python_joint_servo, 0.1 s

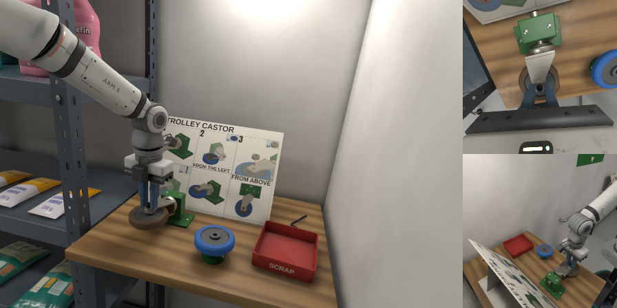R joints -3 19 106 0 55 167, 551 23 105, 1 0 -100, 26 -96 0, 19. Torso joints 422. Base. Camera 148 -485 469, 79 53 -32, 58 -81 10
arm.servo_j([-0.047, 0.328, 1.851, 0.001, 0.955, 2.921])
arm.gripper.move(0.019)
torso.move(0.422)
base.move(0.000, 0.000, 0.000)

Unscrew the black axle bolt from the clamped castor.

arm.servo_j([-0.047, 0.328, 1.853, 0.002, 0.953, 2.920])
arm.gripper.move(0.000)
